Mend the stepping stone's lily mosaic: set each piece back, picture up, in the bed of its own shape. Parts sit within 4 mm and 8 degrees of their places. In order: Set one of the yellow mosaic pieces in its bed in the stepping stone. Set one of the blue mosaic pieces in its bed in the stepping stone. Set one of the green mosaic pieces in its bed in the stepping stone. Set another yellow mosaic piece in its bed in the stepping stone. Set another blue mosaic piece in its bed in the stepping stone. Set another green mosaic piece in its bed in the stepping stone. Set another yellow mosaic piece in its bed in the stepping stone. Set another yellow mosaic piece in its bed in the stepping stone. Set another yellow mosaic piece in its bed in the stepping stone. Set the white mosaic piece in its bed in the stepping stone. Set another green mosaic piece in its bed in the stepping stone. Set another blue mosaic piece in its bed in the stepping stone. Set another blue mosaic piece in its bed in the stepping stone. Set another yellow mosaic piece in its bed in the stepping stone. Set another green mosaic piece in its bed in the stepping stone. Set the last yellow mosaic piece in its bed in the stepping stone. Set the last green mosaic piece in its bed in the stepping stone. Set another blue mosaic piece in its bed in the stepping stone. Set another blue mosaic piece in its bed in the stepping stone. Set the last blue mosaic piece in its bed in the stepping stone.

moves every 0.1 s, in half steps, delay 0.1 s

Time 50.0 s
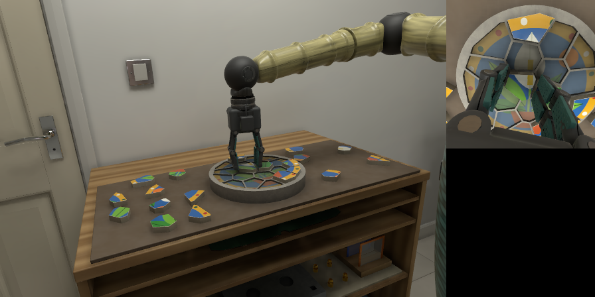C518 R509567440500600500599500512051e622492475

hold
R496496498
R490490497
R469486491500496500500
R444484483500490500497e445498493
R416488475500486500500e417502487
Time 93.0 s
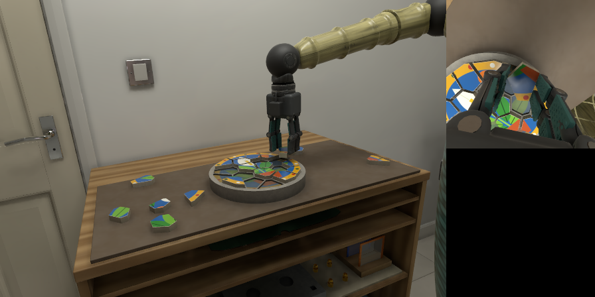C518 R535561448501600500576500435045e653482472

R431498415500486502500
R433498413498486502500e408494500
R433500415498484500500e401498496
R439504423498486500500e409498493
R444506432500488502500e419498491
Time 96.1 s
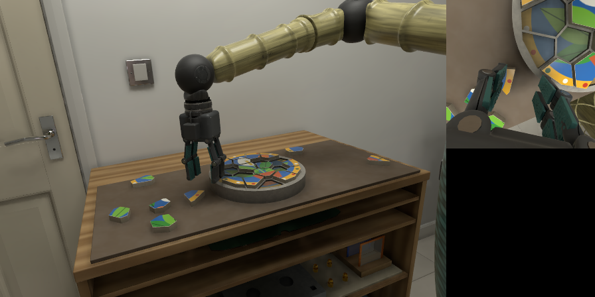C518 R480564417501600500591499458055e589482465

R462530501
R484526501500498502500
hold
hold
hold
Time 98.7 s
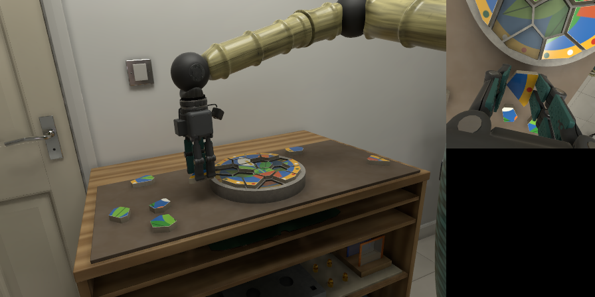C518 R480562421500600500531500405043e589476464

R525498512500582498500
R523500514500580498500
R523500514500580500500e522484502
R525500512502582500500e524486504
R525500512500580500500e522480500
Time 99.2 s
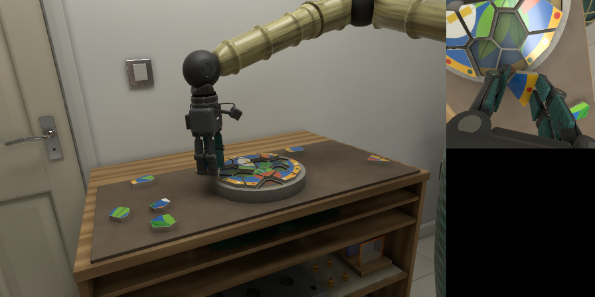C518 R486562424500600500464500407043e594471464

R523500512500578500500e520476498
R521504512500574498500e518480499
R519508510500564500500e514486499
R515508507500546500500e508492499
R508506503500528500500
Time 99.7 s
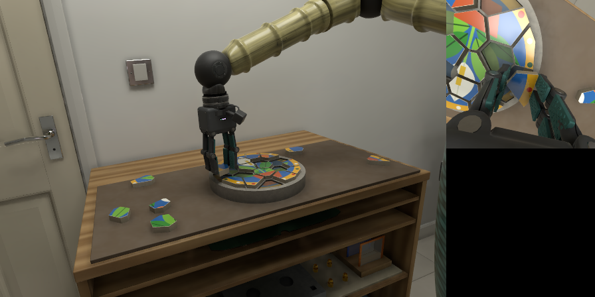C518 R493563427500600500410500456043e600466464

R502502500500512500500
hold
hold
R500506500
R500514500
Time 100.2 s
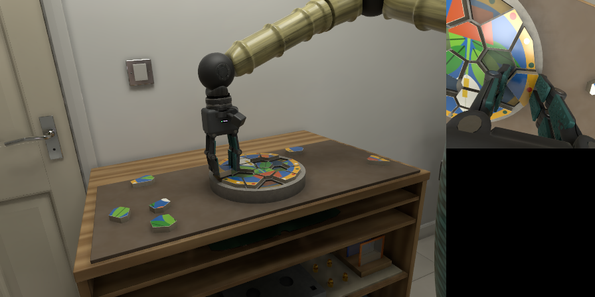C518 R493564428500600500407500463043e600466464

R500518500
R500516500
R500512500502502500500
R500506500502502500510
R500502500500500500507
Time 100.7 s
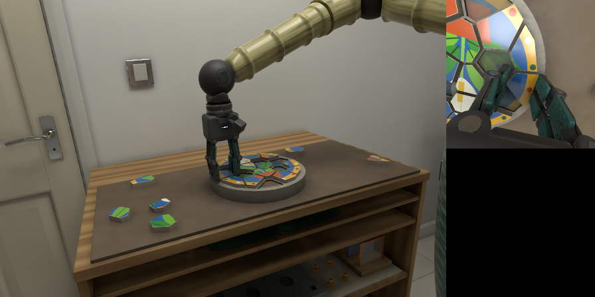C518 R493568428500600500407500464043e599467465

hold
hold
R498498498
R498488498
R496478496500498500500
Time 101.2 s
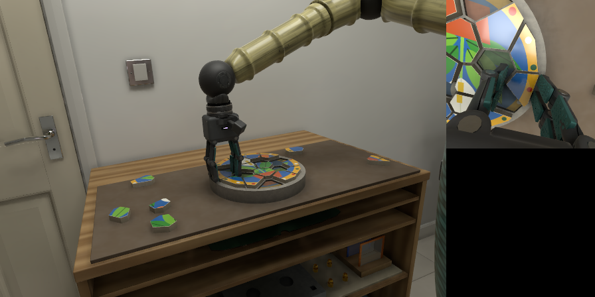C518 R493568428500600500407500464050e599468465

R479476490500492500500
R458484479500486500504
R433492467500476500500
R412498457500468500500
R404500452500466500500e405524468
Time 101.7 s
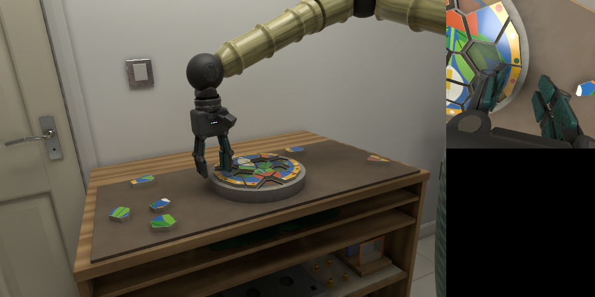C518 R485563424500600500411500454054e591467462

R400500450500464500500e405528464
R400500450500464502500e404528458
R400500450502464502500e410526453
R398502450500464502500
R400504452500464502500
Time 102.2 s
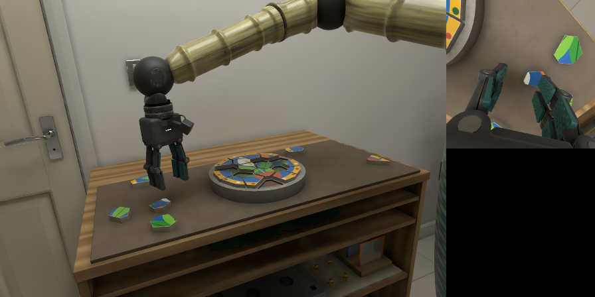C518 R458563411501600500431500427054e565474451

R408516455500468502500
R420528460500472502500
R444528473500480502500
R467524485502488502500
R488512495502494502500
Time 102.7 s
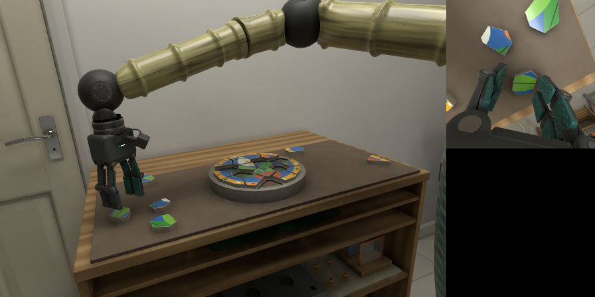C518 R435568400501600499454500411054e545483438

R498504498500498502500
hold
hold
hold
R500508500
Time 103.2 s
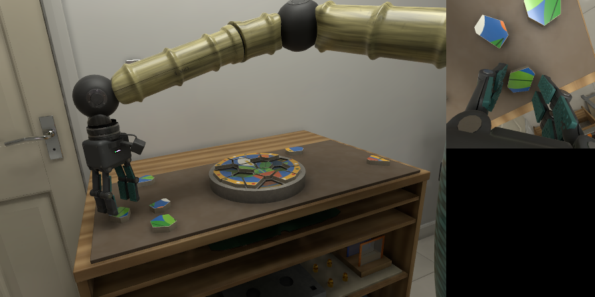C518 R433570399500600500456500410054e544485437

R500518500500498500500
R500520498
R500516498500498500500
R500510500
R500506500500500500482
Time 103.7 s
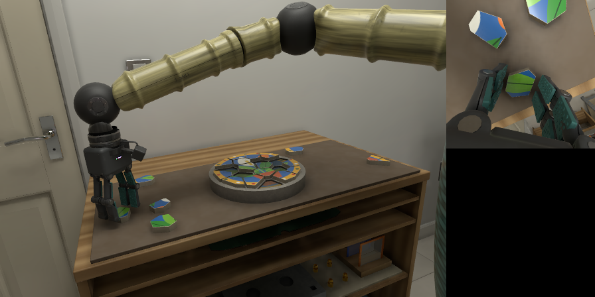C518 R433574399500600500458500409054e543487437

hold
hold
hold
R502496500
R506484501500496500492
R514468505500490500500
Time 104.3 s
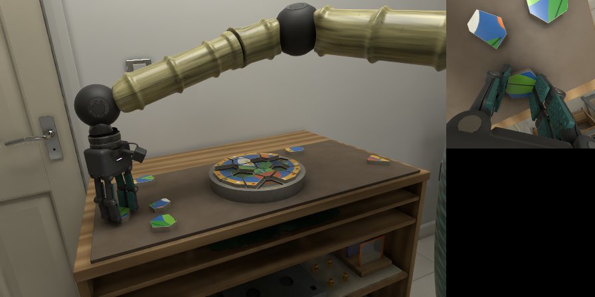C518 R433574399500600500458500409041e544486437

R537450515500472500500
R564440525500452500500
R589452535500434500500
R606472539500422498500
R614488543498416498500
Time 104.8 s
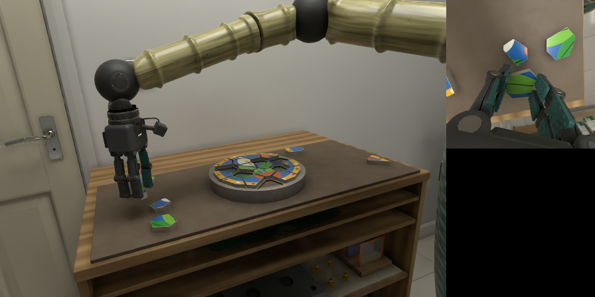C518 R446563404499600501490501400041e556479446

R616496545498414498500
R616500543500414498500
R616502543500414498500
R616500543500414496500e611518551
R618500544500412496500
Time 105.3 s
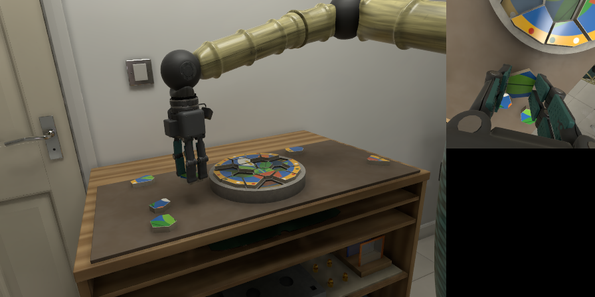C518 R480561417499600500570501429041e591481466

R618502544500412498500
R616500543500414498500
R616500543500414498500
R614500543500414498500e626518520
R606504539500422498500e615524513
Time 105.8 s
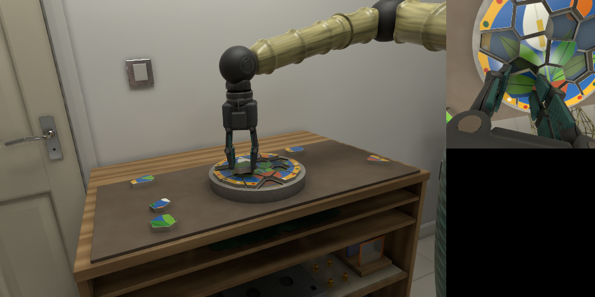C518 R512561428499600500600501502041e625484474

R593506534500430498500e601522506
R564508523500450498500
R537510513500472498500
R515508507500488498500
hold
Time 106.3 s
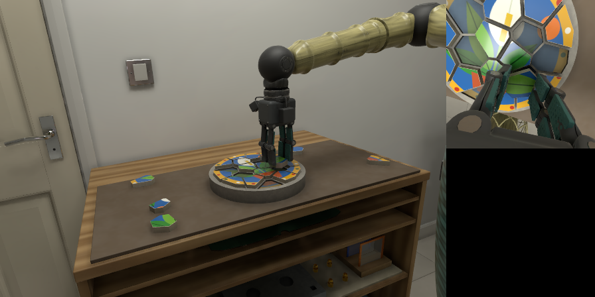C518 R530563435499600500589501546041e642488475

hold
hold
R500506498
R500512498
R498514500500498500500
R498512500
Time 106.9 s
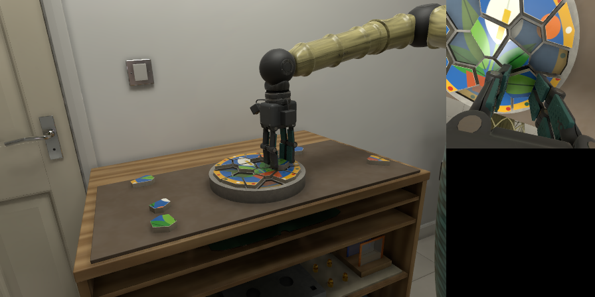C518 R530565435500600500588500547041e642489475

R500508498
R500504498500500500510
R500502498500500500507
hold
hold
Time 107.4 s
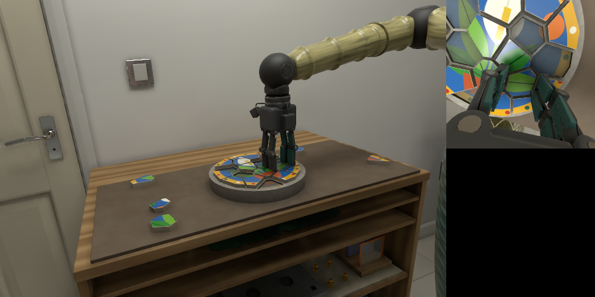C518 R530567435500600500588500548049e642489475

R500498500
R504490502
R514482503502502500500
R539484509500504500500
R568490518500506500505
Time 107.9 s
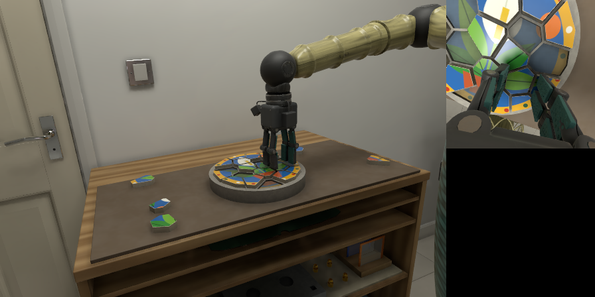C518 R531565435500600500588500548048e643488475

R595494528500508500500e607508485
R609498531500508498500e625518480
R617500530500508498500e632518469
R617500530500508498500e635520461
R619498532500510500500e636522449
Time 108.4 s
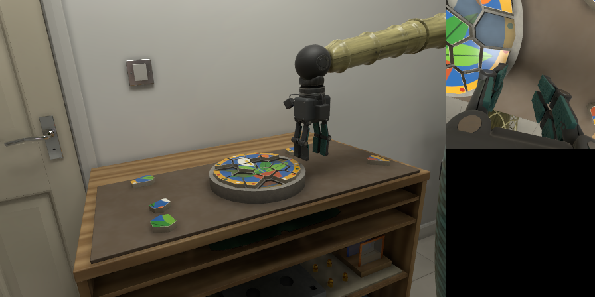C518 R557564442500600500591500542053e673491469

R617498532500510500500e634524441
R619500532500510498500e629534435
R617504532500510498500
R609518531500508498500
R594530526500506498500
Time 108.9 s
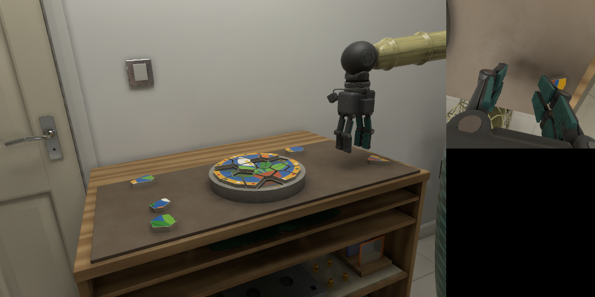C518 R589564451499600500594501533053e709499452

R566530519502506498500
R539524511
R514512503
R502502500500500498500
hold
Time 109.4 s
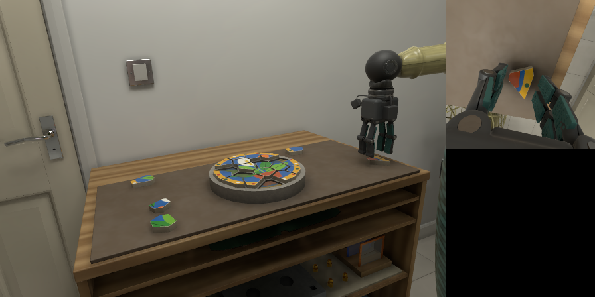C518 R605570455500600500596500529053e724505441

hold
R500508500
R498518500500502500500
R498520500
R498516500
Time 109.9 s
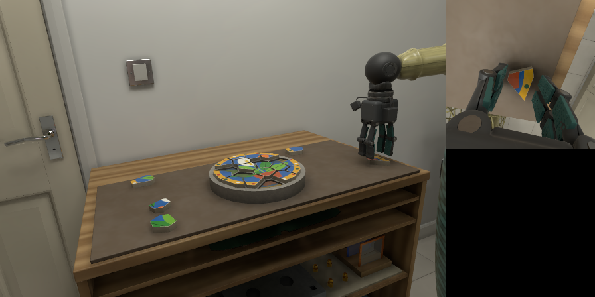C518 R605572455500600500596500529053e723505441

R500512498
R500506498500500500483
hold
hold
R498498500500500500492
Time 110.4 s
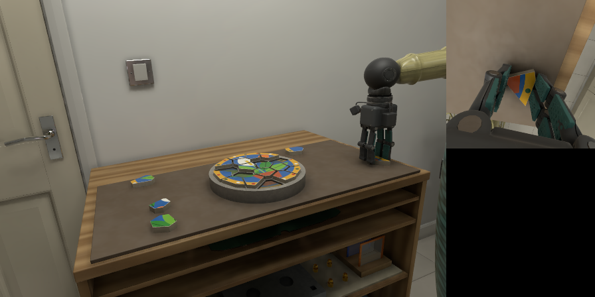C518 R605575455500600500596500528041e723505441

hold
R496490496500502500500
R487480493502508500500
R464470483502520500500
R439462471500534500500
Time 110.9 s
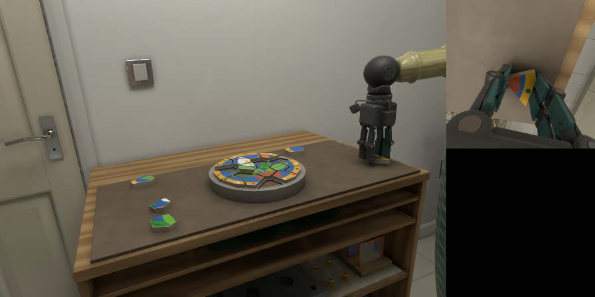C518 R604573455500600500597500526041e722505442

R416460459498546500500e423472559
R404462452498556500500e401464566
R397466448500560500500e387458568
R395472448500562500500e385460564
R395484446500562500500e376466558
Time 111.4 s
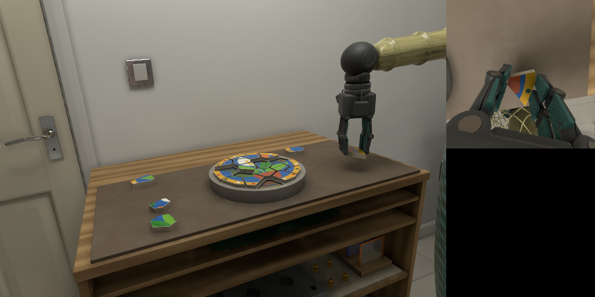C518 R579563443501600500597500476041e693494461

R395494446500562502500e370470549
R395500446500562502500e371476543
R395500446500562502500
R393500449500564502500
R395500448500562502500
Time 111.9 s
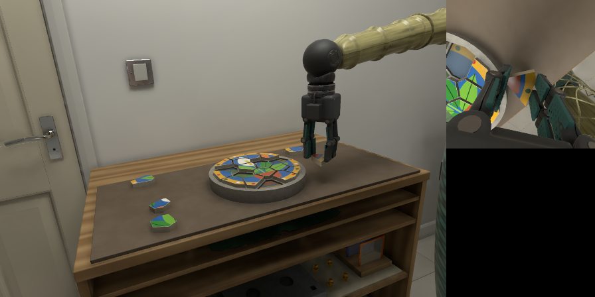C518 R553561430501600500572500431041e664487471

R397500448498560502500e372484511
R402502450498560502500e374490502
R414506457500552500500e394492501
R433510467500538500500
R460508481500524502500
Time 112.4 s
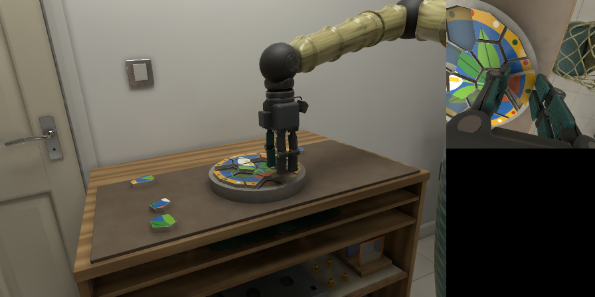C518 R527562417501600500525500403041e630482474

R485506493
hold
hold
R498500500500502500500
hold
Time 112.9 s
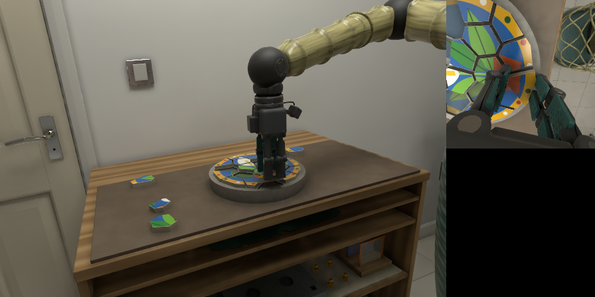C518 R521563414500600500515500401041e623482473

hold
R500506500500498500500
R500512500
R500514500
R500512500
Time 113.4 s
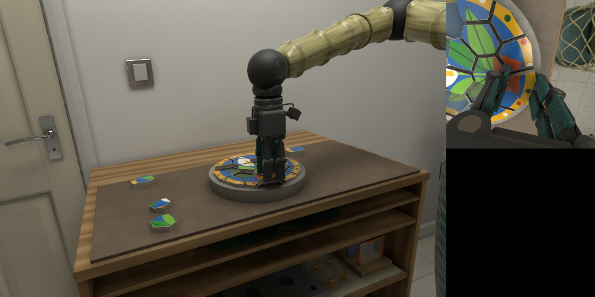C518 R521565414500600500515500401041e623483473

R500508500
R500504500500500500510
R500502498500500500506
hold
hold
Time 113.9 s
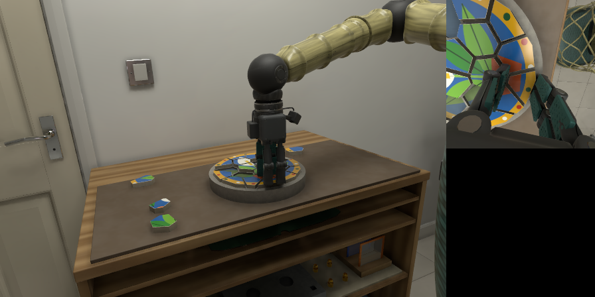C518 R521567414500600500515500401048e622484474

R498500500
R494494499500498500500
R485490493500494500500
R462486481500486500500
R435486467500474500516e425498488
